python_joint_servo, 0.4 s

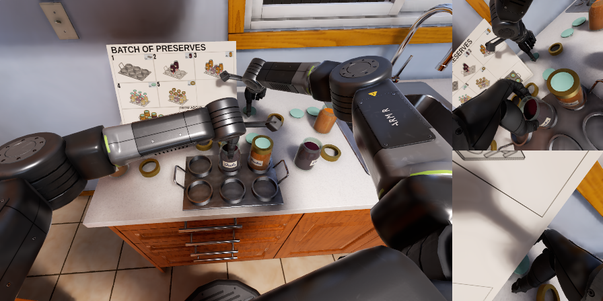R joints 87 32 -114 51 67 -49 68, 676 -355 36, 0 -1 -100, 86 -50 0, 95, tips 15 -8 124, 23 102 125, 7 102 125, -10 40 66, -21 39 60. L joints 80 -5 -90 85 44 -78 74, 444 -180 99, 0 0 -100, -94 34 0, 49, tips 15 -14 125, 24 -78 125, 7 -78 126, -10 -42 56, -22 -42 51. Torso joints 387. Base. Head -20 50. Camera 67 -30 565, 60 -22 -77, -34 -94 0
right.servo_j([1.526, 0.551, -1.990, 0.899, 1.175, -0.849, 1.187])
right.gripper.move(0.095)
right.move_thumb(0.015, -0.008, 0.124)
right.move_index(0.023, 0.102, 0.125)
right.move_middle(0.007, 0.102, 0.125)
right.move_ring(-0.010, 0.040, 0.066)
right.move_little(-0.021, 0.039, 0.060)
left.servo_j([1.391, -0.088, -1.572, 1.488, 0.772, -1.368, 1.297])
left.gripper.move(0.049)
left.move_thumb(0.015, -0.014, 0.125)
left.move_index(0.024, -0.078, 0.125)
left.move_middle(0.007, -0.078, 0.126)
left.move_ring(-0.010, -0.042, 0.056)
left.move_little(-0.022, -0.042, 0.051)
torso.move(0.387)
base.move(0.000, 0.000, 0.000)
head.move(-0.351, 0.868)

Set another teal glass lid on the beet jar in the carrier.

right.servo_j([1.517, 0.547, -1.988, 0.891, 1.176, -0.841, 1.188])
right.gripper.move(0.093)
right.move_thumb(0.015, -0.005, 0.124)
right.move_index(0.023, 0.100, 0.126)
right.move_middle(0.007, 0.099, 0.125)
right.move_ring(-0.010, 0.040, 0.065)
right.move_little(-0.021, 0.039, 0.059)
left.servo_j([1.388, -0.086, -1.574, 1.487, 0.769, -1.366, 1.296])
left.gripper.move(0.035)
left.move_thumb(0.017, -0.041, 0.118)
left.move_index(0.022, -0.065, 0.123)
left.move_middle(0.006, -0.062, 0.121)
left.move_ring(-0.011, -0.042, 0.056)
left.move_little(-0.021, -0.041, 0.051)
